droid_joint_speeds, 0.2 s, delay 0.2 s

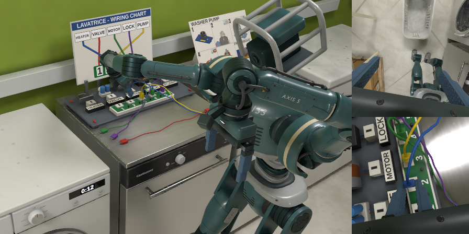R joints 95 28 110 73 -134 -64 85, 191 -691 97, -50 -8 -86, -17 99 1, 19. L joints -23 141 47 79 135 -107 27, 417 295 477, 0 0 -100, 0 -100 0, 110. Torso joints 432. Base. Camera 950 920 1081, -45 -72 -53, -87 49 8

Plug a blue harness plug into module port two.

[-0.12, -0.04, 0.06, 0.03, 0.05, 0.09, 0.03, 1.00, 0.00, 0.00, 0.00, 0.00, 0.00, 0.00, 0.00, 0.00, 0.000, 0.000, 0.000, 0.00]
